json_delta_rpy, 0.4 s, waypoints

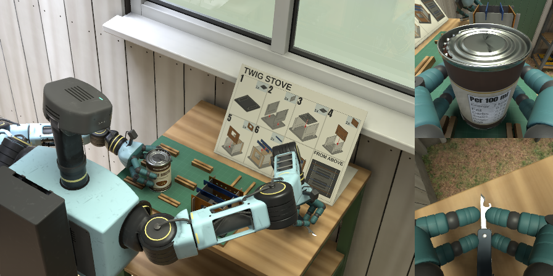R 502 -419 25, -21 -51 -83, -93 38 0, 4, tips 19 -11 106, 19 9 105, -19 15 108, -19 -13 108. L 414 37 66, 7 -96 -26, -100 -7 0, 64, tips 19 40 131, 19 -40 131, -19 -41 132, -19 42 131. Base. Camera -690 -845 1415, 64 41 -65, 56 -83 2

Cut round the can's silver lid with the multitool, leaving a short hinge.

{"right": {"position": {"x": 3.6, "y": 7.5, "z": -12.9}, "rotation": {"roll": -14.7, "pitch": 6.1, "yaw": -0.6}, "grip": 0.03, "thumb": {"thumb_x": 0.0, "thumb_y": -0.1, "thumb_z": 0.1}, "index": {"index_x": 0.0, "index_y": 0.3, "index_z": -0.6}, "middle": {"middle_x": 0.0, "middle_y": -6.0, "middle_z": -4.0}, "ring": {"ring_x": 0.0, "ring_y": 6.4, "ring_z": -4.3}}, "left": {"position": {"x": 0.2, "y": 0.5, "z": -1.6}, "rotation": {"roll": 0.0, "pitch": 0.1, "yaw": 0.0}, "grip": 0.43, "thumb": {"thumb_x": 0.0, "thumb_y": -12.0, "thumb_z": -1.0}, "index": {"index_x": 1.0, "index_y": 19.0, "index_z": -3.0}, "middle": {"middle_x": 1.0, "middle_y": 18.1, "middle_z": -2.1}, "ring": {"ring_x": 1.0, "ring_y": -19.0, "ring_z": -2.0}}, "base": {"forward": 0.1, "left": 0.0, "turn_left": 0.0}}
